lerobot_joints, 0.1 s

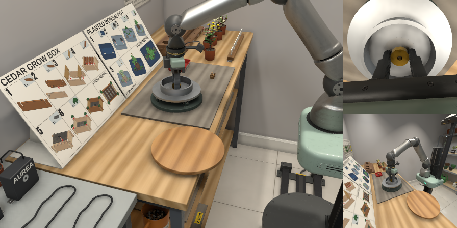R joints 5 34 23 84 -14 65 -7, 605 100 74, 0 0 -100, -45 89 0, 31. Torso joints 419. Base. Camera 257 1136 636, 28 -80 -53, -95 -33 -2
{"j1.pos": 5.2, "j2.pos": 33.8, "j3.pos": 22.9, "j4.pos": 83.9, "j5.pos": -13.9, "j6.pos": 65.2, "j7.pos": -6.9, "grip.pos": 28, "t1.pos": 418.8, "forward.pos": 0.0, "left.pos": 0.0, "turn_left.pos": 0.0}

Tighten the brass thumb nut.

{"j1.pos": 4.5, "j2.pos": 33.7, "j3.pos": 21.7, "j4.pos": 84.0, "j5.pos": -13.2, "j6.pos": 65.0, "j7.pos": -2.4, "grip.pos": 0, "t1.pos": 418.7, "forward.pos": 0.0, "left.pos": 0.0, "turn_left.pos": 0.0}
